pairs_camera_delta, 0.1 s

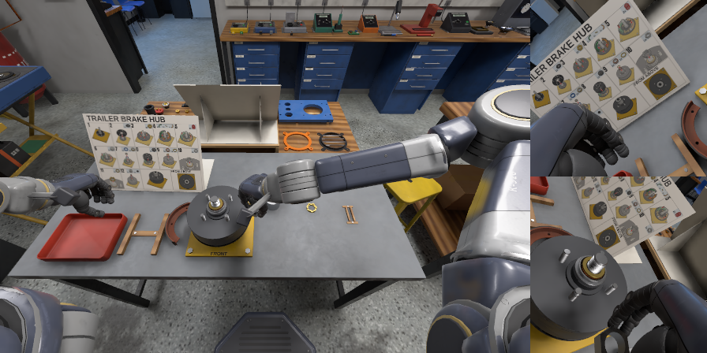R -29 86 554, 1 64 76, -67 -56 48, 31, tips 15 23 124, 24 69 125, 6 69 125, -10 42 56, -22 41 51. L -411 75 513, -1 64 77, 0 77 -64, 22, tips 15 -28 124, 21 -65 126, 4 -66 125, -13 -66 122, -28 -68 109. Base. Head 0 50. Camera 678, 0 -64 -77

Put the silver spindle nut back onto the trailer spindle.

R: position x=-42 y=-23 z=-4 rotation rx=+0.4 ry=-5.5 rz=-5.8 grip=-15 thumb thumb_x=+1 thumb_y=+13 thumb_z=-3 index index_x=+0 index_y=-6 index_z=-1 middle middle_x=+0 middle_y=-6 middle_z=-2 ring ring_x=+0 ring_y=-1 ring_z=+1 little little_x=+1 little_y=-1 little_z=+1 | L: position x=+0 y=-1 z=+0 thumb thumb_x=+1 thumb_y=+0 thumb_z=+0 index index_x=+0 index_y=+0 index_z=+0 middle middle_x=+0 middle_y=+0 middle_z=+0 little little_x=+0 little_y=+0 little_z=+0 | base forward=+0 left=+0 turn_left=+0.0
